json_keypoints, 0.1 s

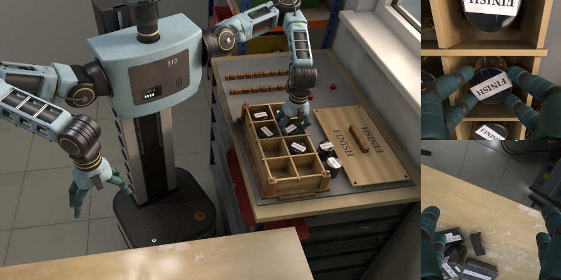R 363 -304 206, 0 0 -100, 0 100 0, 112, tips 19 -66 131, 19 66 131, -19 66 131, -19 -66 131. L 340 371 83, 0 0 -100, 39 92 0, 35, tips 19 25 130, 19 -26 131, -19 -24 131, -19 24 131. Base. Camera 956 -367 980, -58 38 -72, 53 85 2
{"right": {"points": [363.6, -303.8, 326.5, 363.4, -369.5, 206.4, 363.3, -237.8, 206.5], "thumb": [18.6, -65.8, 131.2], "index": [18.6, 65.7, 131.2], "middle": [-18.6, 65.7, 131.2], "ring": [-18.6, -65.7, 131.2]}, "left": {"points": [339.4, 371.1, 202.8, 350.4, 396.0, 82.7, 328.8, 345.5, 82.8], "thumb": [19.2, 25.2, 130.2], "index": [18.6, -25.8, 130.9], "middle": [-18.6, -23.6, 130.7], "ring": [-18.6, 23.7, 130.6]}, "base": [0.0, 0.0, 0.000]}

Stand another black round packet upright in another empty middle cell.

{"right": {"points": [363.7, -303.8, 326.4, 363.6, -369.5, 206.4, 363.5, -237.8, 206.5]}, "left": {"points": [338.8, 370.8, 201.3, 349.9, 395.7, 81.2, 328.5, 345.3, 81.3], "thumb": [19.2, 26.3, 130.7], "index": [18.6, -27.3, 131.0], "middle": [-18.6, -25.1, 130.7], "ring": [-18.6, 24.3, 130.6]}, "base": [-0.1, 0.1, 0.000]}
